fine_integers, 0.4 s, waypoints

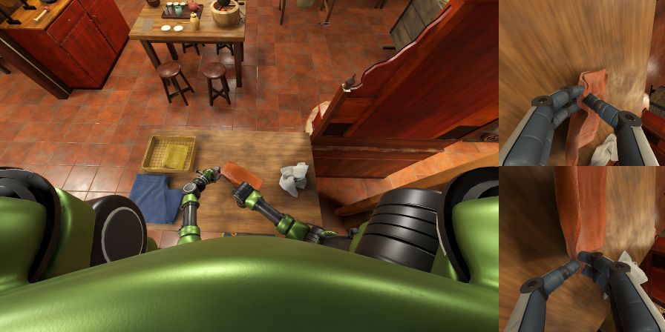R 340 -11 880, 49 -29 -82, 71 -41 57, 0, tips 0 -11 143, 12 3 146, -12 4 147. L 455 187 882, 46 -27 -85, 73 -43 53, 0, tips 0 10 144, 12 -3 145, -12 -4 146. Base. Head 0 66. Camera 91 1 1810, 41 0 -91, 0 -100 0
34050,-1100,88011,22381,12853,4029,0,0,-1125,14293,1152,330,14647,-1152,409,14667,45540,18694,88160,22850,13041,3794,0,0,1033,14356,1152,-331,14520,-1151,-424,14579,0,0,0,-4,11488

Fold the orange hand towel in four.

29998,1288,84803,22421,12880,4030,0,0,1732,12557,1152,-2216,13072,-1151,-2161,13099,41502,21052,84817,22529,12895,3928,0,0,-1832,12584,1151,1949,13125,-1152,2121,13077,0,-53,0,21,11487
